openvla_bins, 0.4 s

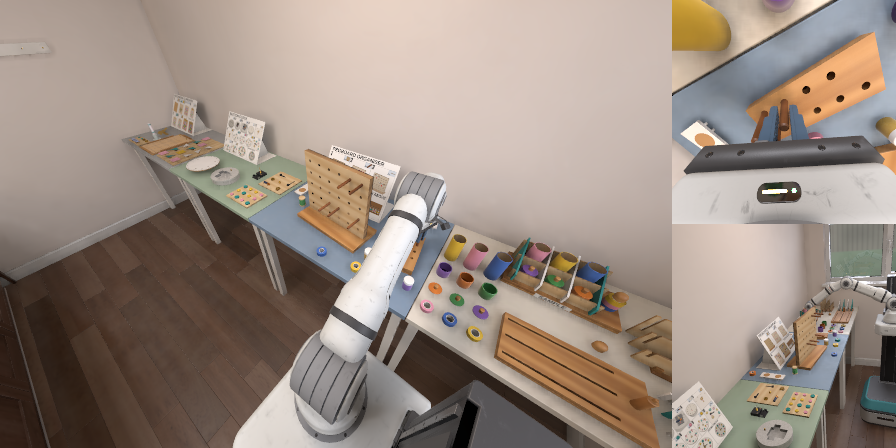R 370 65 991, 1 74 67, -84 37 -40, 15. Base. Head -51 42. Camera 790, 0 -74 -67

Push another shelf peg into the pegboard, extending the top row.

128 126 126 128 128 128 0 128 128 128 128 128
